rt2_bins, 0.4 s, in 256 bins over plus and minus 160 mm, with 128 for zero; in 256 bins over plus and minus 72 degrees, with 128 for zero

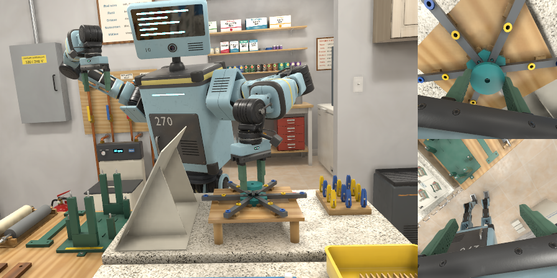R 326 -191 1317, 0 0 -100, 0 -100 0, 110. L 431 511 1026, 0 0 -100, 90 -43 0, 55. Base. Camera 1292 885 1336, -85 -50 -18, -50 86 -6

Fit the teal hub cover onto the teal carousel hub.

0 128 128 128 128 128 128 0 128 129 121 128 128 128 150 128 128 128
